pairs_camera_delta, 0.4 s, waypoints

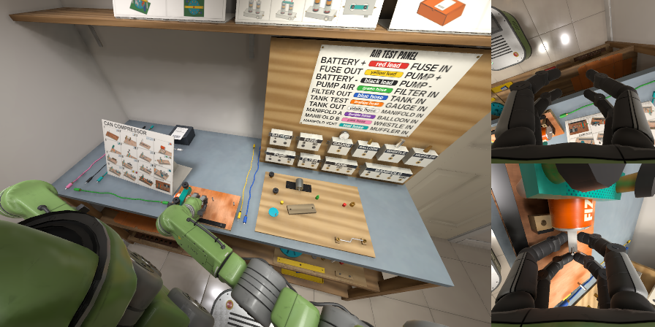R -200 181 770, 9 3 100, 19 -98 1, 12, tips 19 -15 147, 18 14 147, -18 7 146, -18 -7 146. L -531 239 591, -10 62 78, -84 -47 26, 37, tips 18 27 146, 18 -27 147, -18 -26 146, -18 26 146. Base. Camera 747, 0 -67 -74

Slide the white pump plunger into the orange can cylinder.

R: position x=+1 y=+0 z=+1 rotation rx=-4.4 ry=-2.3 rz=+1.4 grip=+10 thumb thumb_x=+0 thumb_y=-4 thumb_z=+0 index index_x=+0 index_y=+5 index_z=+0 middle middle_x=+0 middle_y=+10 middle_z=+1 ring ring_x=+0 ring_y=-10 ring_z=+1 | L: position x=+0 y=+0 z=+0 rotation rx=+0.0 ry=+0.0 rz=+0.0 grip=+1 thumb thumb_x=+0 thumb_y=+0 thumb_z=+0 index index_x=+0 index_y=-1 index_z=+0 middle middle_x=+0 middle_y=+0 middle_z=+0 ring ring_x=+0 ring_y=+0 ring_z=+0 | base forward=+0 left=+0 turn_left=+0.0
